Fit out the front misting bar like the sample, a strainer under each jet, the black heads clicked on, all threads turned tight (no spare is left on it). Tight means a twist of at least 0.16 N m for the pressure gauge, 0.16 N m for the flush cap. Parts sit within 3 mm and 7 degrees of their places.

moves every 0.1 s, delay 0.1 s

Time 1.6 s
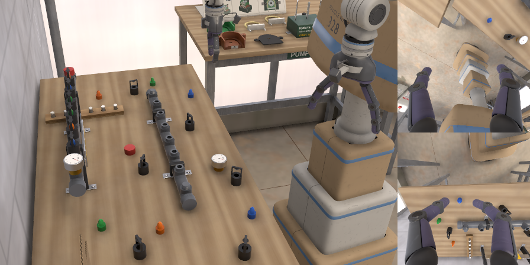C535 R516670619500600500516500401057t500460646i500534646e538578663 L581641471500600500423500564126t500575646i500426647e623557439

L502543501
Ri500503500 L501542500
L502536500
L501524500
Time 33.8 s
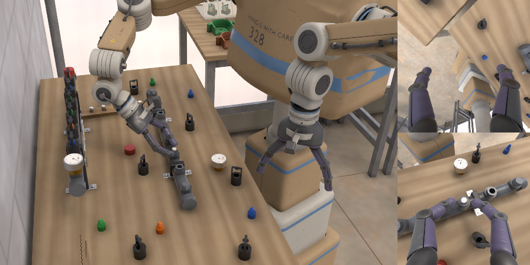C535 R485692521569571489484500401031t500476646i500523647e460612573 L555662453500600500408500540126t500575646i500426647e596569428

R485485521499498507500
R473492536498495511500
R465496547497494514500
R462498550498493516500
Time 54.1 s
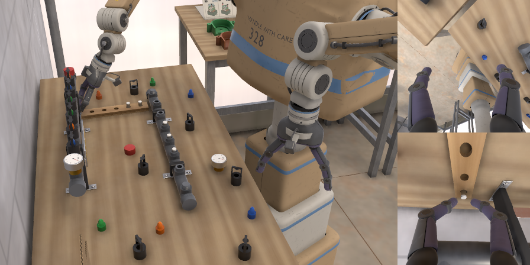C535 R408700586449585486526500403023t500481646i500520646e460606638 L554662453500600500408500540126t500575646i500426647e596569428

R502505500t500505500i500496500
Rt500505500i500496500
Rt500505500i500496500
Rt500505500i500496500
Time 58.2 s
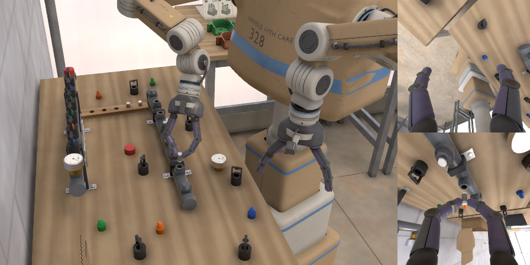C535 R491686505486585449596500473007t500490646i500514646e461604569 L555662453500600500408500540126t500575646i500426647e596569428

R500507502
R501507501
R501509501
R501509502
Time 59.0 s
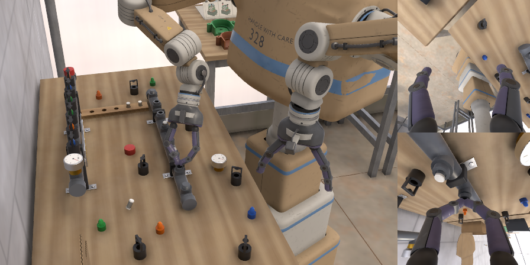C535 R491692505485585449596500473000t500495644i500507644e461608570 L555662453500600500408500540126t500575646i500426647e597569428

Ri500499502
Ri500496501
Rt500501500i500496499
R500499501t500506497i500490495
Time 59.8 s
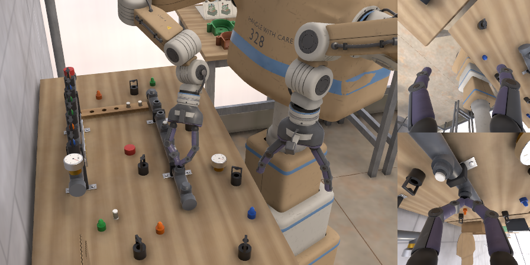C535 R491692505485585449596500473000t500496646i500507646e461608570 L555662453500600500408500540126t500575646i500426647e596569428

hold
R501490502t500509496i500485493 L497499496500496500500t500498500i500502500
R501479502t500502499i500496498 L493501491500491500500t500488500i500512500
R501466501 L493510490500491500500t500488500i500512500
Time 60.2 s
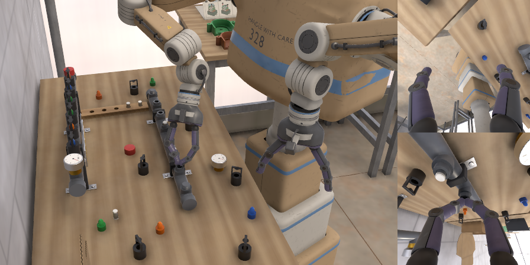C535 R491689505486585449596500473000t500496646i500507646e461605570 L553663451500600500407500536126t500573646i500427647e596570428

R500456502t500502498i500496498 L495518493499493500500t500489500i500511500
R497451512503500499500i500496498 L497519496t500493500i500511500
R492451525507500498500e497453521 L499515500t500494500i500511500
R488466540511500497500t500502499 L500508502500500501500t500495500i500511500
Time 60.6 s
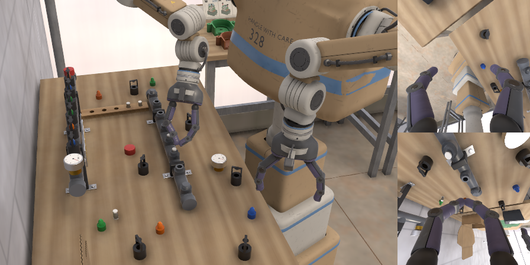C535 R490671508487586451596500473000t500495645i500508646e460588574 L551670448501600499404501528100t500559646i500442647e593575426

R485481551514500496500 Lt500494500i500511500
R483492556516500496500 Lt500493500i500511500
R482497557516500496500e493490540 Lt500493500i500511500
R482499556516500495500e497486540 L500498501t500492500i500511500
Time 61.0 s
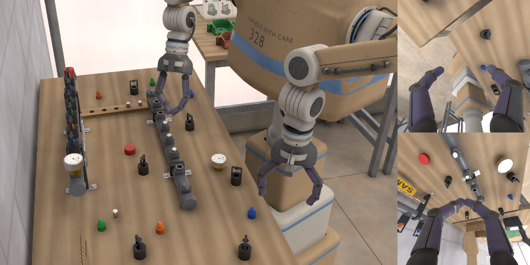C535 R483664530491595469596500473000t500494645i500508646e457581591 L551672448500600500404500528080t500552646i500455647e593576426

R483499557517500495500e499488538 Lt500492500i500512500
R484499553516500495500e501490532 Lt500492500i500512500
R486499546513500496500e504490525 Lt500492500i500512500
R490499535510500497500t500502499 Lt500491500i500506500
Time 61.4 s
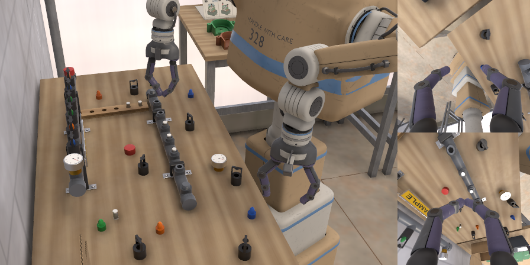C535 R476664553498600491596500473000t500494645i500508646e457576606 L551671448500600500404500528057t500542646i500468647e593576426

R494500523507500498500e503495508 Lt500489500i500506500
R497499512 Lt500488500
R500498504502500500500 Lt500498499i500503499
Lt500489497i500518494
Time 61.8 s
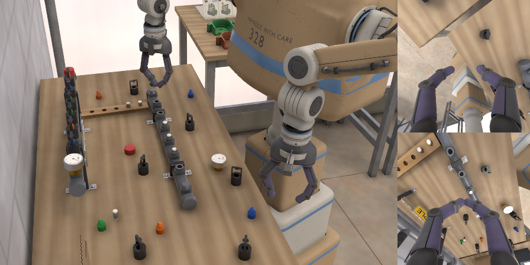C535 R474664562500600499596499473000t500494645i500508646e458574610 L551671448500600500404500528038t500530647i500475647e593576426

Lt500495500i500501500
Lt500488497i500514495
Ri500497499 Lt500500501i500492502
R501500502 Lt500501501
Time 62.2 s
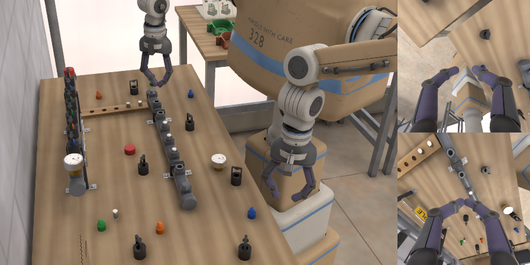C535 R474664562500600500596500473000t500494645i500508646e458574609 L551671448500600500404500528020t500521645i500485644e593576426

R500500502 Li500491503
hold
R501499501
hold
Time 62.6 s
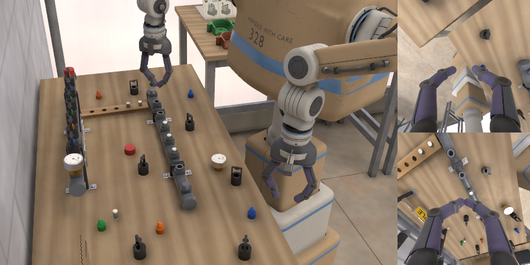C535 R474664562500600500596500473000t500494645i500508646e458574609 L551671448500600500404500528031t500524646i500477647e593576426

hold
B500500497
B500500488
B501501476
B501501464
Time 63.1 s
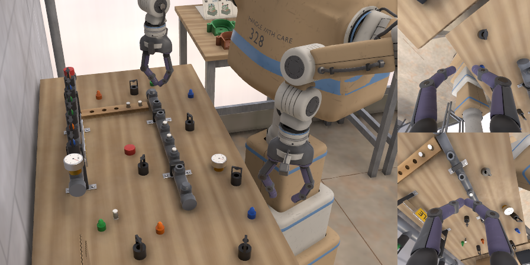C535 R474664565500600500595500469000t500494645i500508646e460574613 L547671449500600500405500531031t500524646i500477647e588576425

B502501453
B502501442
B502501435
B502501430
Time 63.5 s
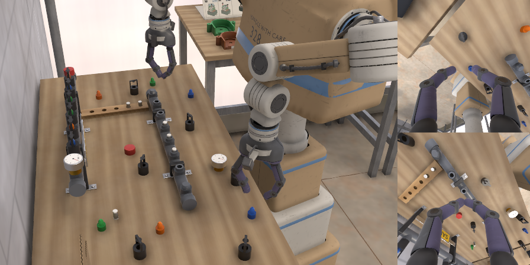C535 R477664580500600500589500454000t500494645i500508646e471574630 L530672453500600500411500547031t500524646i500477647e567576423

B503502424
B503502423
B503501425
B502501429
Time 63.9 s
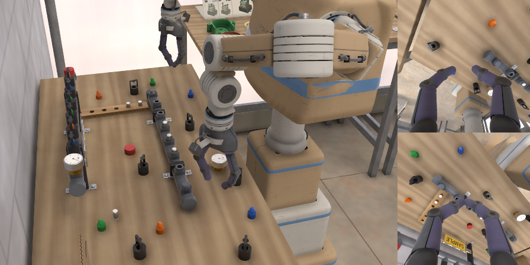C535 R485664600500600500576500435000t500494645i500508646e491574650 L508672464500600500424500565031t500524646i500477647e537576426

B502501432
B502501440
B502501449
B501501460
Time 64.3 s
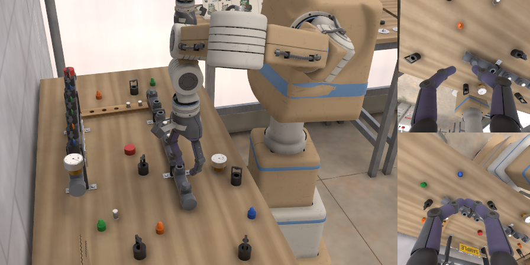C535 R495664614500600499563500422000t500494645i500508646e510574662 L493671476500600500438500578031t500524646i500477647e514576434

B501501472
B500501485
hold
hold
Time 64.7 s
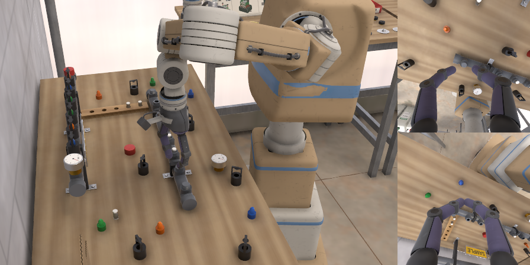C535 R499664618500600500558500419000t500494645i500508646e516574664 L489671480500600500442500581031t500524646i500477647e508576437

hold
hold
hold
L492499497500497500500
L480499494500494500500
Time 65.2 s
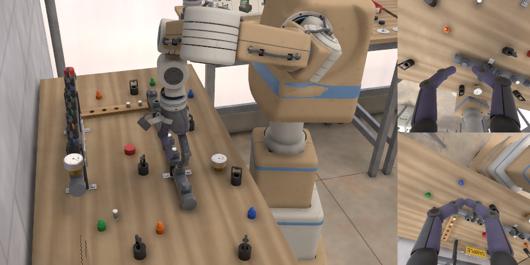C535 R499664617500600500559500419000t500494645i500508646e516574664 L489671480500600500442500581031t500524646i500477647e508576437

L466499490500490500500
L455499486500486500500
L446500484500484501500
L443504483500483501500
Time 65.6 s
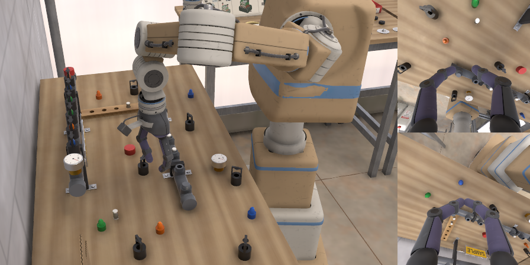C535 R499664617500600500559500419000t500494645i500508646e516574664 L472672475501600500428500570031t500524646i500477647e504579440

L452516486499485501500
L463530489499489501500
L479540494500494502500e484537514
L491545496500497502500e490539505
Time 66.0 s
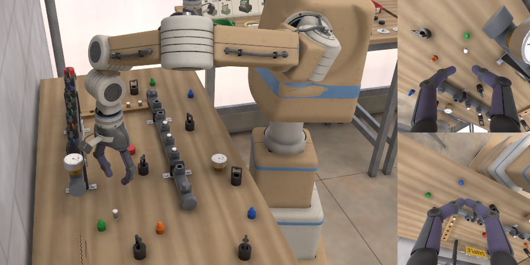C535 R499664617500600500559500419000t500494645i500508646e516574664 L453681469501600500416501555031t500524646i500477647e497589449

Ri500496498 L499537498e494530503
L501525500
L502512501
hold
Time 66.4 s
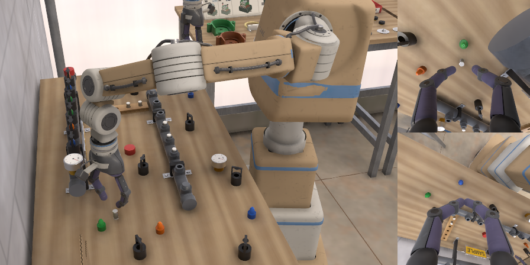C535 R499664617500600500559500419000t500494645i500508646e516574664 L451695469500600500416500553031t500524646i500477647e495598449

hold
hold
L504505500500499500500t500495500i500505500
Ri500497499 L506512500
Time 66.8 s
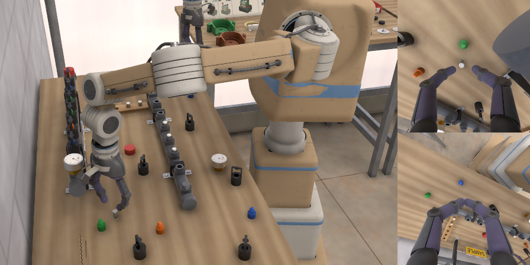C535 R499664617500600500559500419000t500494645i500508646e516574664 L451696469500600500415500553030t500524646i500477647e495599449

L505515500t500495500i500505500
L503513500t500495500i500505500
L502507500t500495500i500505500
Lt500495500i500505500
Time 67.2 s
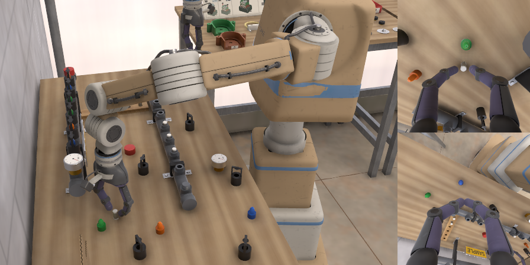C535 R499664617500600500559500419000t500494645i500508646e516574664 L453702469500600500415500553018t500517646i500483647e495602449

Lt500495500i500505500
L501497501t500495500i500505500
L501490500t500497500i500502500
L502481501t500496498i500506497
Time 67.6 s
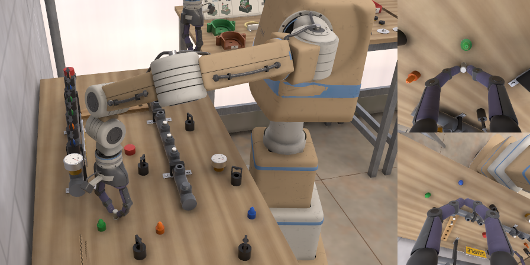C535 R499664617500600500559500419000t500494645i500508646e516574664 L453702469500600500415500553010t500513647i500486647e495601449

L505469503500499500500t500493496i500513494
L509460507500498500500t500489495i500517492
L521462517500496499500
L533470528500494499500
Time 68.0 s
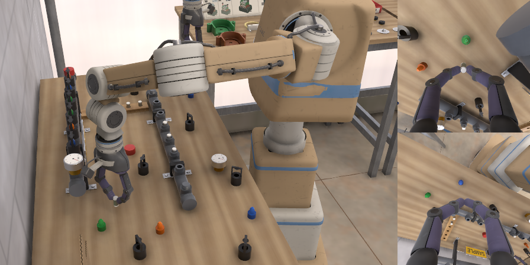C535 R499664617500600500559500419000t500494645i500508646e516574664 L455688471499600500414499551007t500512646i500488646e498593445

L539483534500492500500
L543494538500491499500
L544499539500491499500
L544499539500492499500e492495518
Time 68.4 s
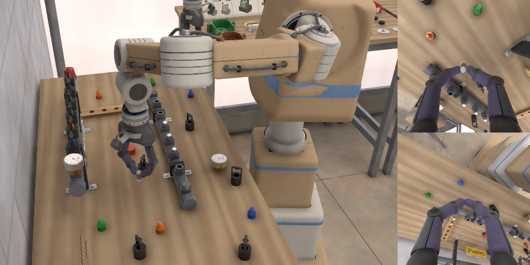C535 R499664617500600500559500419000t500494645i500508646e516574664 L472682486499600500409499540007t500512646i500488646e498591446

L541499536500492499500e491490523
L538499532501493499500e492493524
L528500523501495499500
L518500514500496499500
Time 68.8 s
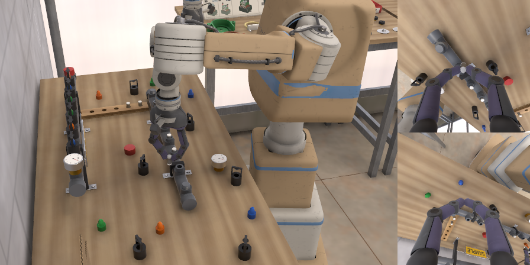C535 R499664618500600500559500419000t500494645i500508646e516574664 L488682501499600500405499530007t500512646i500488646e494588455

L509499507
hold
L501499500501500499500
hold
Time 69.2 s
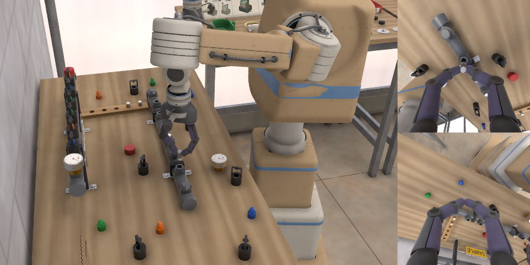C535 R499664618500600500559500419000t500494645i500508646e516574664 L491682503500600499404500528007t500512646i500488646e494588457

hold
Re496497499 L501506499
L501513499500501501500
L502513499
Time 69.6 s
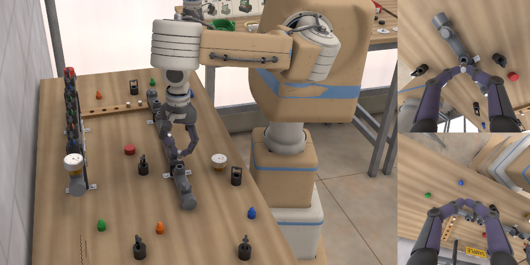C535 R499664618500600500559500419000t500494645i500508646e515573664 L491684503500600500404501528007t500512646i500488646e493590457

L502510499
L501507499
L501507500
L501508500
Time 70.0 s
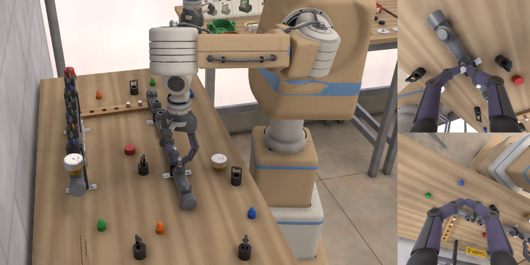C535 R499664618500600500559500419000t500494645i500508646e515573664 L491689503500600500404500529007t500512646i500488646e492593458

L501509500
L501505499
hold
hold
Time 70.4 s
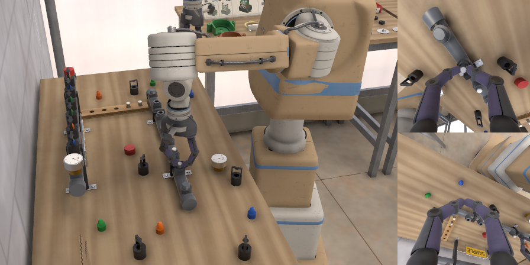C535 R499664618500600500559500419000t500494645i500508646e515573664 L491692503500600500404500529007t500511646i500488646e492595458

R492499496500502500500t500502499 Lt500492497i500512495
R481499491500504500500t500496500i500502500 Lt500497499i500504499
R467498485500506500500t500487501i500511501 Lt500501500i500499500
R456498480500509501500t500481501i500517501 Lt500503500i500497500
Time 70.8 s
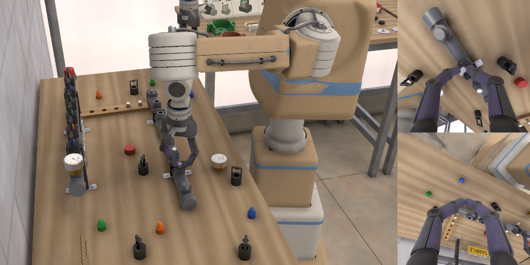C535 R493664615501600500555499417000t500492645i500508646e511574659 L491692503500600500404500529008t500512646i500487646e492595458

R448499477500511501500t500484500 Lt500505500i500495500
R445499476500511501500 Lt500510500i500491500
R445499476500511501500e478504452 L502499500i500493500
R445501477500512501500i500501499 L502497500t500505500i500496500
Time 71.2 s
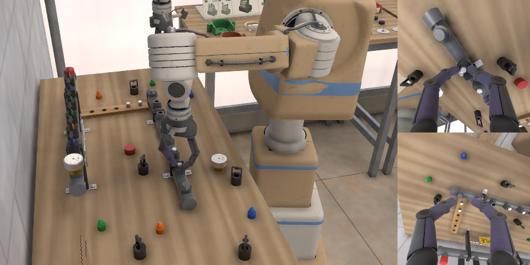C535 R470665606501600499542499409033t500475646i500524647e501576642 L491692503500600500404500529022t500519646i500481647e492595458

R448509478500511502500t500501500 L501489500
R456521481500509501500 L501479500
R469535487500506501500i500499500 L501465501
R485544494500503502500 L502453499
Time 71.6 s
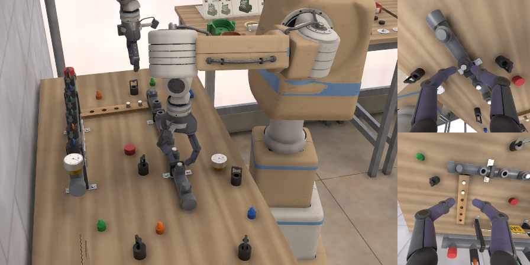C535 R449671597502600499528499404032t500475646i500524646e494586621 L491686503500600500404500529027t500522646i500479647e493589457

R495548499 L504448490e516458487
R500546501 L506451479e524456478
R502536501 L508467466e527473466
R502525500 L509485457
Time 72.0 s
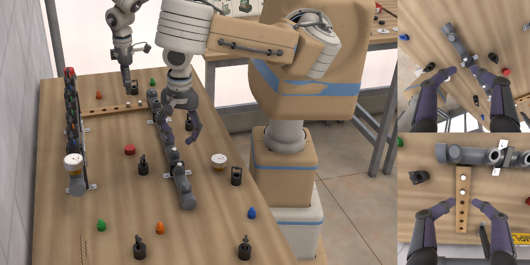C535 R446691596501600499526499404031t500476646i500523647e493600617 L492666497499600500404499529027t500522646i500479647e503573446

R502512500 L508496462
L506499474
L503499488
hold
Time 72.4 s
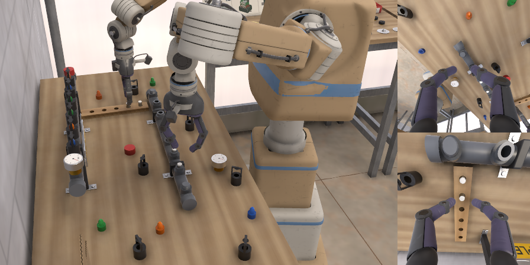C535 R446696595500600499526499404031t500476646i500523647e493602616 L495665482500600501404499529027t500522646i500479647e510574435

hold
hold
hold
R502499500 L502498501
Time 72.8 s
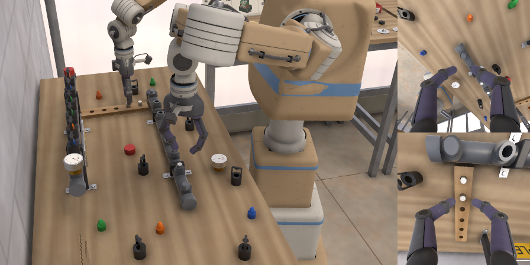C535 R446696596500600499526499404031t500476646i500523647e493602616 L495665482500600500404500529027t500522646i500479647e509574435

R502502501t500504500i500495500
R501506502501501500500
R501509503i500495500
R502510502t500504501i500495500
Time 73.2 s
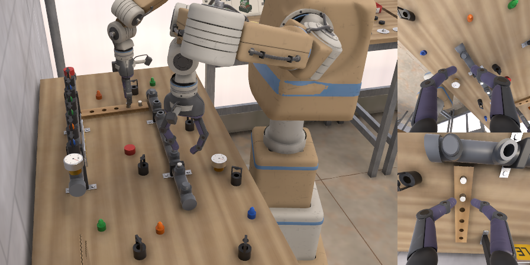C535 R446698596500600500525500403024t500479646i500520647e493604615 L495664483500600500404500529027t500522646i500479647e509574435

R502507501i500495500
R502502501t500504500i500495500
Rt500506500i500495500
Rt500506500i500495500
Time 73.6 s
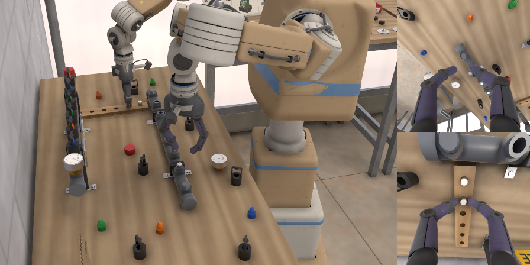C535 R446701596500600500526500403015t500483646i500515647e493606614 L495664482500600500404500529027t500522646i500479647e509574435

Rt500505500i500495500
Rt500501499i500498499
R503493501t500505497i500492496
R503484501t500509496i500486494e499496501
